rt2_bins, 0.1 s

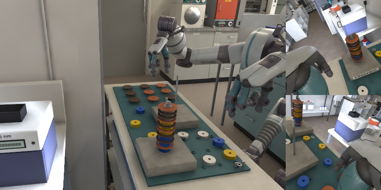R 568 -452 165, -3 24 -97, 100 8 -1, 48, tips 22 11 154, 22 105 155, 8 54 93. L 768 89 229, -9 -11 -99, -94 34 4, 47, tips 22 -11 153, 22 -102 152, 8 -55 93. Camera 1363 349 506, -60 -70 -39, -77 64 3

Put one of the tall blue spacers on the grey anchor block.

0 130 126 119 135 128 130 159 128 129 128 128 127 128 128 128 128 122 122 120 124 130 118 179 129 125 123 128 129 127 128 128 128
